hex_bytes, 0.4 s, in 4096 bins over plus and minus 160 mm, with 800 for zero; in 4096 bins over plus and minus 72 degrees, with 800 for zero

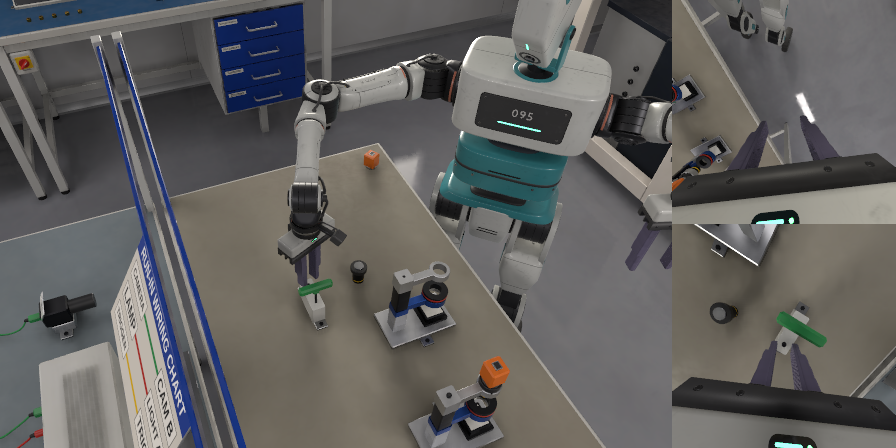R -54 1045 814, 0 100 0, -70 0 -71, 26. L 622 845 701, 0 100 0, 100 0 7, 60. Base. Camera 1135, 1 73 69, 100 -1 0

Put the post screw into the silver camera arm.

8038008FC8087FE805CCF80080080080080080087A800800800
